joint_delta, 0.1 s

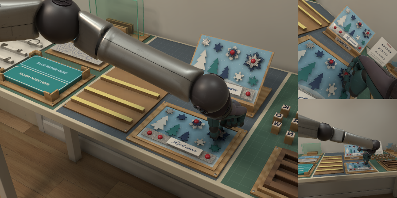R joints 49 102 -78 51 135 72 -95, 336 -621 9, 5 -2 -100, 93 -35 6, 2, tips 18 34 106, 19 56 108, 6 45 66, -10 41 59, -21 41 53. Torso joints 812. Base. Camera -425 -612 644, 80 18 -58, 21 -98 -2

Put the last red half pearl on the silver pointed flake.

R501502501498501498499498t500501500i500499500m500500500r500500500l500500499 B500500500
